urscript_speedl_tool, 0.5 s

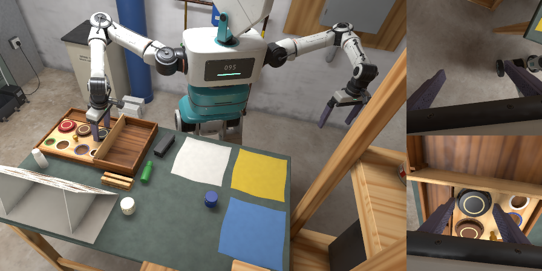R -393 852 797, -17 99 4, -24 0 -97, 82. L 629 746 815, 0 100 0, -97 0 -22, 128. Base. Camera 898, 5 73 69, 100 -7 0

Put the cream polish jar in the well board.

speedl(in_tool([-0.020, -0.001, -0.106, 0.00, 0.00, 0.00]), a=5) # right
rq_move(92) # right
speedl(in_tool([0.000, 0.000, 0.000, 0.00, 0.00, 0.00]), a=5) # left
rq_move(0) # left
set_base([0.000, 0.000, 0.000])
